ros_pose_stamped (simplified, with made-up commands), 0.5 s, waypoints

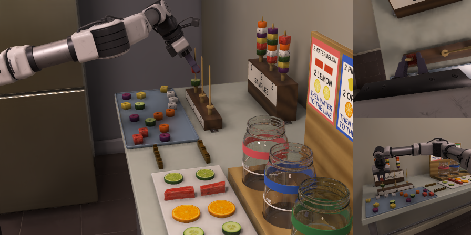R 801 400 123, 50 11 -86, 23 -97 0, 23. Base. Camera 839 -1265 643, -6 92 -39, 100 5 -4
pose: {position: {x: 0.8009, y: 0.3995, z: 0.1225}, orientation: {x: -0.957, y: -0.110, z: -0.265, w: 0.028}}
gripper: {position: 0.0232}
base: {forward: 0.0000, left: 0.0000, turn_left: 0.000}

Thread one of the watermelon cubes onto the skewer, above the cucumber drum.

pose: {position: {x: 0.8007, y: 0.3994, z: 0.0929}, orientation: {x: -0.959, y: -0.108, z: -0.261, w: 0.029}}
gripper: {position: 0.0212}
base: {forward: -0.0002, left: 0.0000, turn_left: 0.000}
